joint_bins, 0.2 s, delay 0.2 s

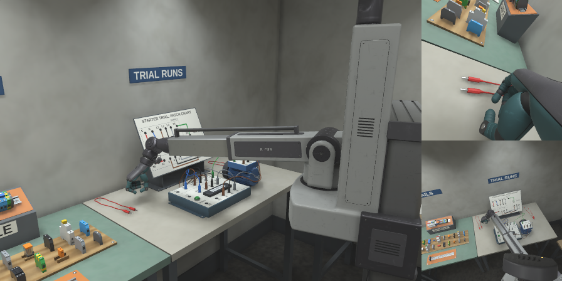R joints 3 83 270 32 -70 -60, 826 57 53, -13 2 -99, 62 78 -6, 1, tips 18 33 104, 18 62 104, 6 36 87, -9 32 78, -18 32 70. Torso joints 704. Base. Camera -62 1177 667, 41 -87 -26, -91 -42 -1

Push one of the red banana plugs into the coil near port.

127 124 134 130 129 126 3 128 128 128 128 128 128 128 128 128 128 128 128 128 128 128 128 128 128 128
